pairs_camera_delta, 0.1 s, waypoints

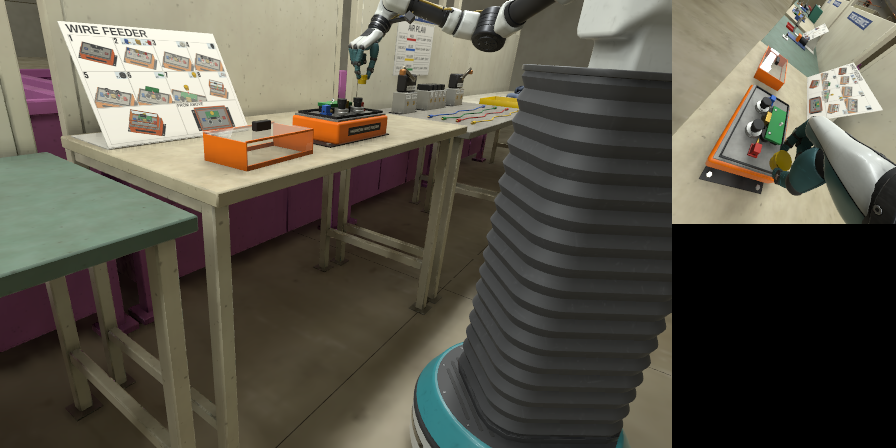R 87 -465 1296, -7 92 38, -74 21 -64, 13, tips 13 28 124, 15 68 125, 6 45 63, -10 43 56, -22 42 51. Base. Camera 1089, 6 -92 -38

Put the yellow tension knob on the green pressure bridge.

position x=-4 y=+1 z=+1 rotation rx=+0.0 ry=+0.1 rz=-0.2 grip=-13 thumb thumb_x=+2 thumb_y=+14 thumb_z=-4 index index_x=+2 index_y=-15 index_z=-4 ring ring_x=+0 ring_y=+0 ring_z=+0 little little_x=+1 little_y=-1 little_z=+1
